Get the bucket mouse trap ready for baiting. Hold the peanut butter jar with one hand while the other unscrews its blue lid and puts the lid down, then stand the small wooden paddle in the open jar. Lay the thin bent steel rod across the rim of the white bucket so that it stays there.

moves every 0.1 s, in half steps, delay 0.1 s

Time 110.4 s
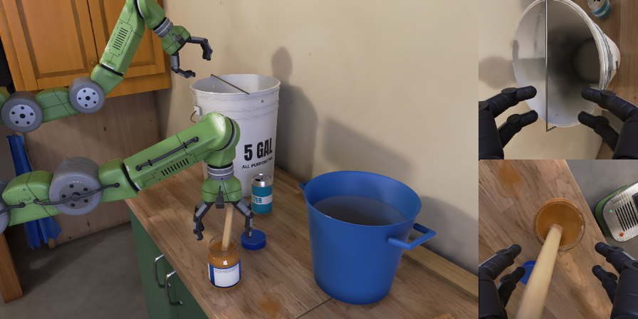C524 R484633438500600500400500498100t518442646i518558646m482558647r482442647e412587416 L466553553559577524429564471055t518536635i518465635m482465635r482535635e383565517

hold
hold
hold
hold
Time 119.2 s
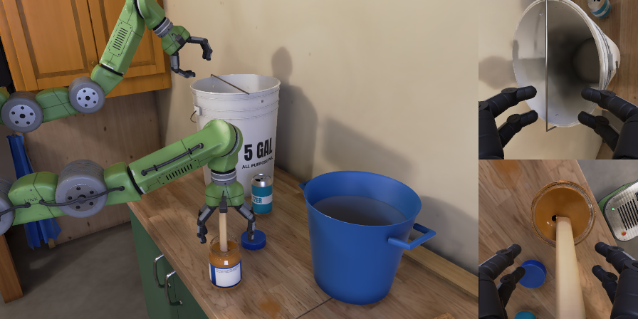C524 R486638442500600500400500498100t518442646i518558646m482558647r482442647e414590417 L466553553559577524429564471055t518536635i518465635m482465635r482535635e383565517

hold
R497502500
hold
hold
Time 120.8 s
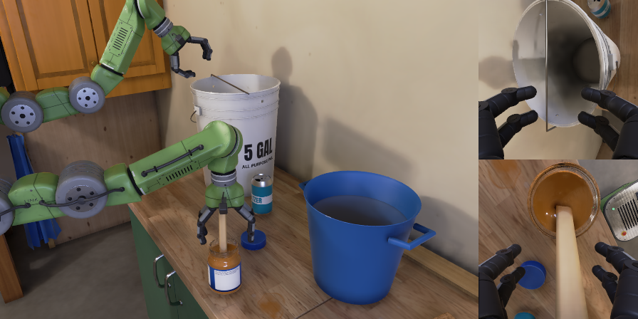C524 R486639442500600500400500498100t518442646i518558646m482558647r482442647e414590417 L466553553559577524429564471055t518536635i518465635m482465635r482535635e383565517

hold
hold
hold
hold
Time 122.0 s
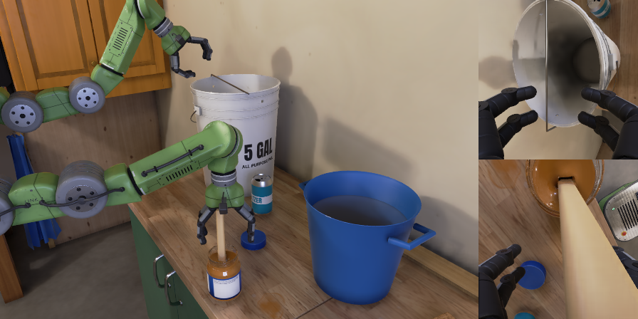C524 R486639442500600500400500498100t518442646i518558646m482558647r482442647e414590417 L466553553559577524429564471055t518536635i518465635m482465635r482535635e383565517

hold
hold
hold
hold
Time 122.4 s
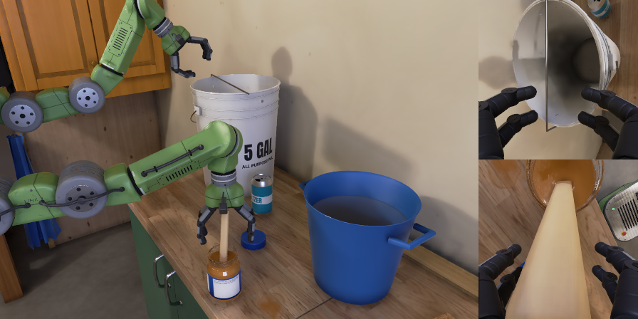C524 R486639442500600500400500498100t518442646i518558646m482558647r482442647e414590417 L466553553559577524429564471055t518536635i518465635m482465635r482535635e383565517

hold
hold
hold
hold
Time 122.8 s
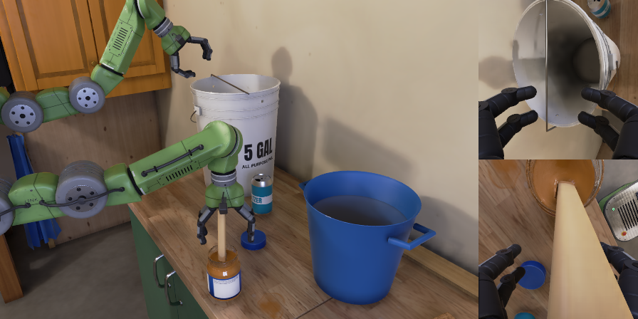C524 R486639442500600500400500498100t518442646i518558646m482558647r482442647e414590417 L466553553559577524429564471055t518536635i518465635m482465635r482535635e383565517

hold
R497492500
R497486500
R497474500
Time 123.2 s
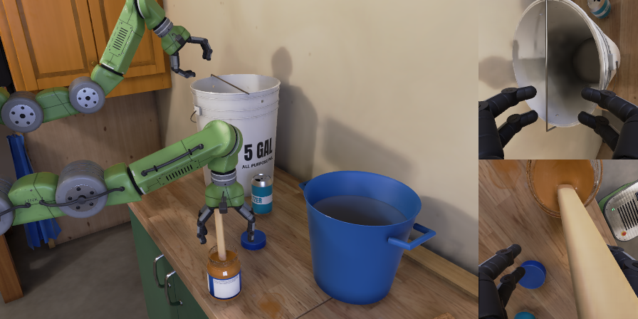C524 R486638442500600500400500498100t518442646i518558646m482558647r482442647e414590417 L466553553559577524429564471055t518536635i518465635m482465635r482535635e383565517

R496464498
R496458498
R496462501
R498470501
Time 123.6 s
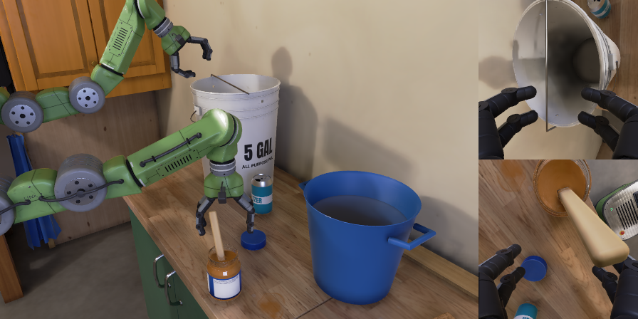C524 R486631442500600500400500498100t518442646i518558646m482558647r482442647e414586417 L466553553559577524429564471055t518536635i518465635m482465635r482535635e383565517

R497480500
hold
hold
hold
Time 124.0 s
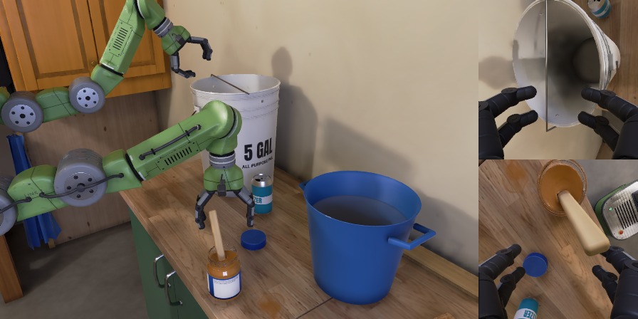C524 R486628442500600500400500498100t518442646i518558646m482558647r482442647e414584418 L466553553559577524429564471055t518536635i518465635m482465635r482535635e383565517

R497498500
hold
hold
hold
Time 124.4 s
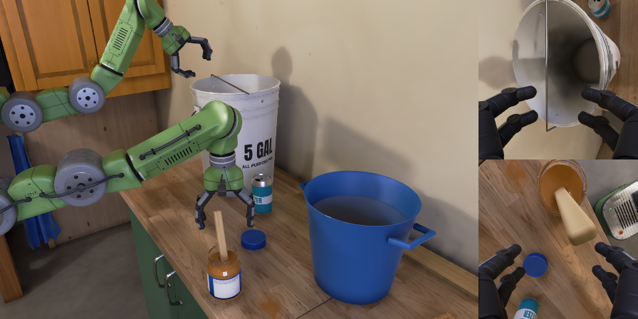C524 R486628442500600500400500498100t518442646i518558646m482558647r482442647e414583418 L466553553559577524429564471055t518536635i518465635m482465635r482535635e383565517

hold
hold
hold
hold
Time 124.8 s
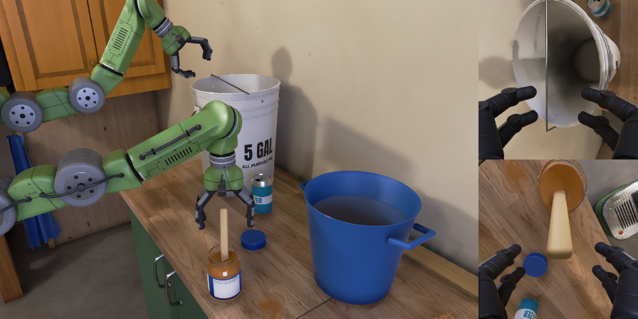C524 R486628442500600500400500498100t518442646i518558646m482558647r482442647e414584418 L466553553559577524429564471055t518536635i518465635m482465635r482535635e383565517

hold
hold
hold
hold
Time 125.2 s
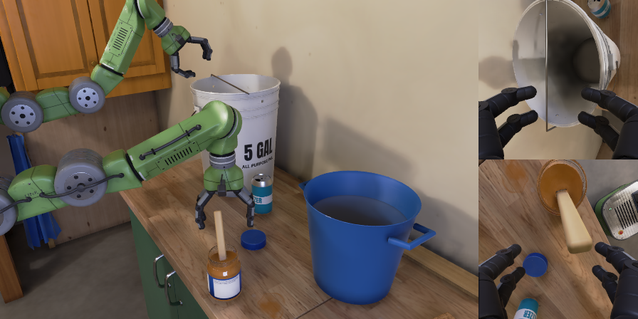C524 R486628442500600500400500498100t518442646i518558646m482558647r482442647e414584418 L466553553559577524429564471055t518536635i518465635m482465635r482535635e383565517

hold
hold
hold
hold
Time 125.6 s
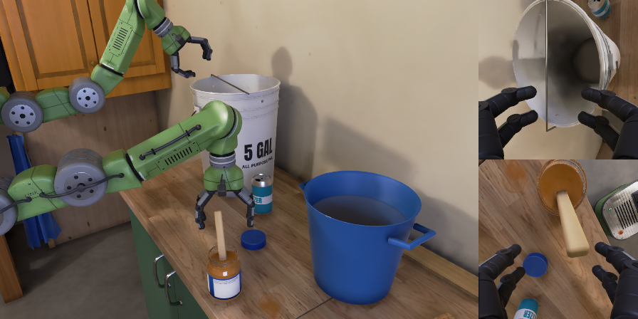C524 R486628442500600500400500498100t518442646i518558646m482558647r482442647e414584418 L466553553559577524429564471055t518536635i518465635m482465635r482535635e383565517

hold
hold
hold
hold
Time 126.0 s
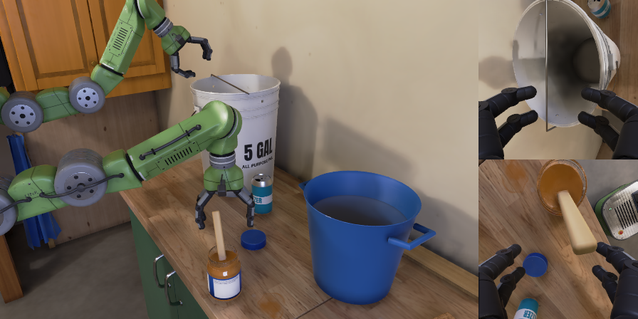C524 R486628442500600500400500498100t518442646i518558646m482558647r482442647e414584418 L466553553559577524429564471055t518536635i518465635m482465635r482535635e383565517

hold
hold
hold
hold
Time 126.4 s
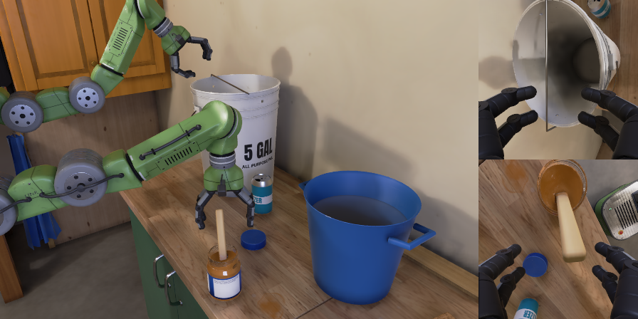C524 R486628442500600500400500498100t518442646i518558646m482558647r482442647e414584418 L466553553559577524429564471055t518536635i518465635m482465635r482535635e383565517

hold
hold
hold
hold
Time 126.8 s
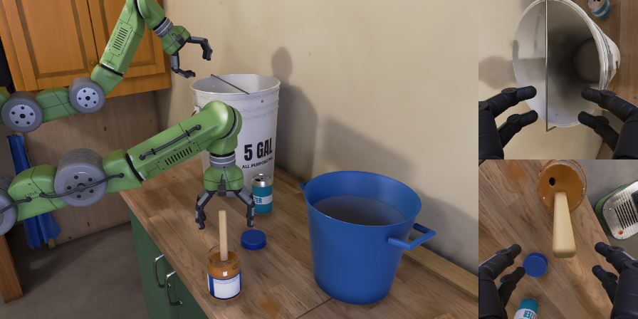C524 R486628442500600500400500498100t518442646i518558646m482558647r482442647e414584418 L466553553559577524429564471055t518536635i518465635m482465635r482535635e383565517

hold
hold
hold
hold
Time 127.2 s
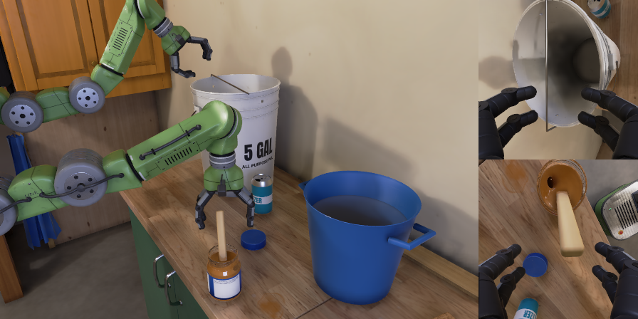C524 R486628442500600500400500498100t518442646i518558646m482558647r482442647e414584418 L466553553559577524429564471055t518536635i518465635m482465635r482535635e383565517

hold
hold
hold
hold
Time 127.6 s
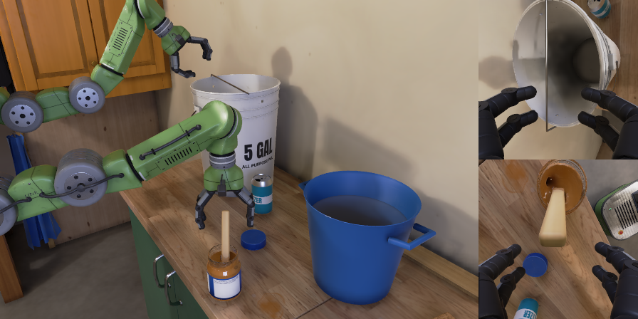C524 R486628442500600500400500498100t518442646i518558646m482558647r482442647e414584418 L466553553559577524429564471055t518536635i518465635m482465635r482535635e383565517

hold
hold
hold
hold
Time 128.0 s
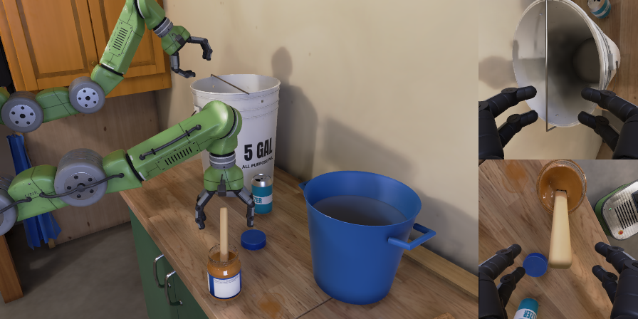C524 R486628442500600500400500498100t518442646i518558646m482558647r482442647e414584418 L466553553559577524429564471055t518536635i518465635m482465635r482535635e383565517

hold
hold
hold
hold
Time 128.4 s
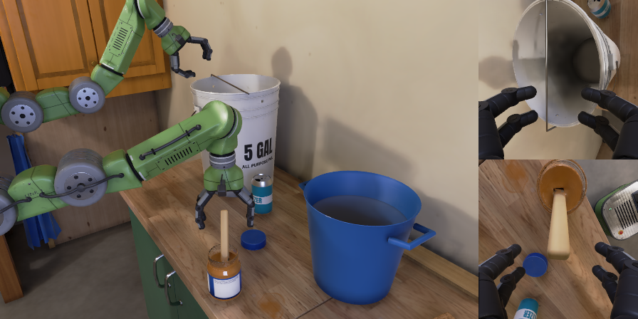C524 R486628442500600500400500498100t518442646i518558646m482558647r482442647e414584418 L466553553559577524429564471055t518536635i518465635m482465635r482535635e383565517

hold
hold
hold
hold
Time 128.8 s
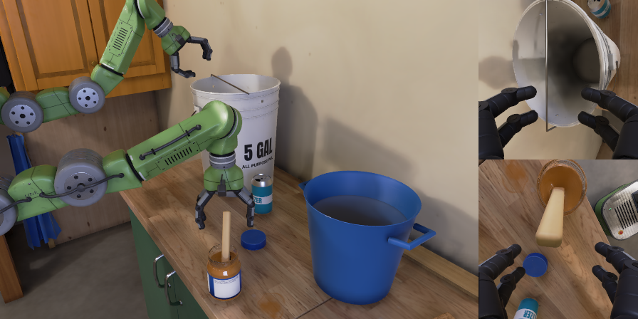C524 R486628442500600500400500498100t518442646i518558646m482558647r482442647e414584418 L466553553559577524429564471055t518536635i518465635m482465635r482535635e383565517

hold
hold
hold
hold
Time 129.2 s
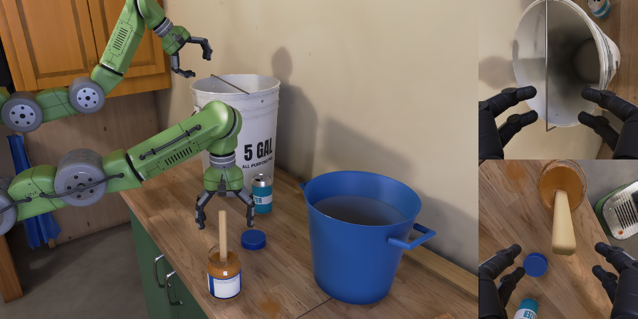C524 R486628442500600500400500498100t518442646i518558646m482558647r482442647e414584418 L466553553559577524429564471055t518536635i518465635m482465635r482535635e383565517

hold
hold
hold
hold
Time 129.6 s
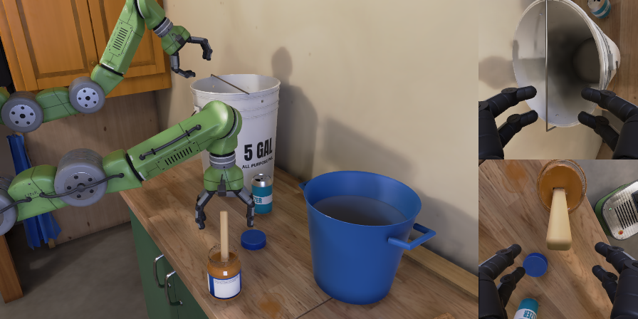C524 R486628442500600500400500498100t518442646i518558646m482558647r482442647e414584418 L466553553559577524429564471055t518536635i518465635m482465635r482535635e383565517

hold
hold
hold
hold
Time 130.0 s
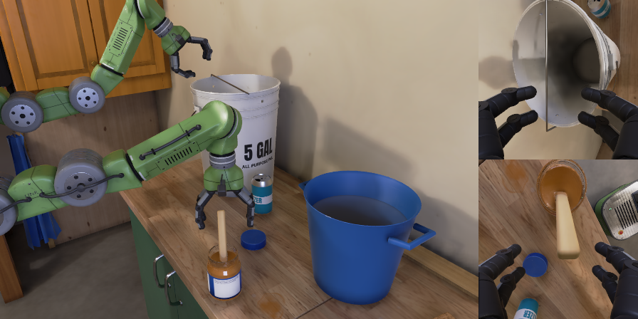C524 R486628442500600500400500498100t518442646i518558646m482558647r482442647e414584418 L466553553559577524429564471055t518536635i518465635m482465635r482535635e383565517

hold
hold
hold
hold
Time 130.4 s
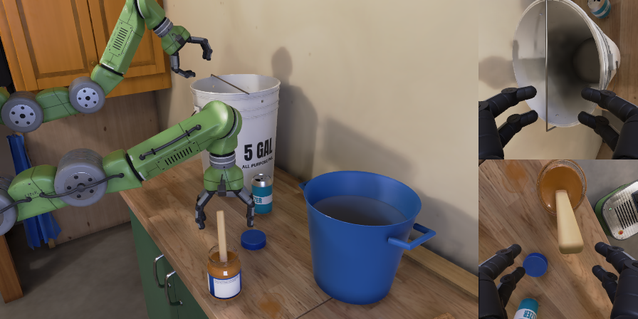C524 R486628442500600500400500498100t518442646i518558646m482558647r482442647e414584418 L466553553559577524429564471055t518536635i518465635m482465635r482535635e383565517

hold
hold
hold
hold
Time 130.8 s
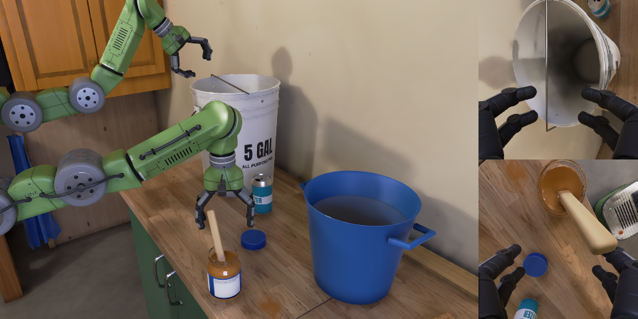C524 R486628442500600500400500498100t518442646i518558646m482558647r482442647e414584418 L466553553559577524429564471055t518536635i518465635m482465635r482535635e383565517

hold
hold
hold
hold
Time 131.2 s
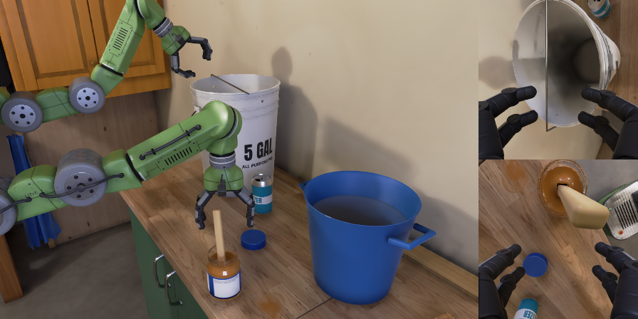C524 R486628442500600500400500498100t518442646i518558646m482558647r482442647e414584418 L466553553559577524429564471055t518536635i518465635m482465635r482535635e383565517

hold
hold
hold
hold
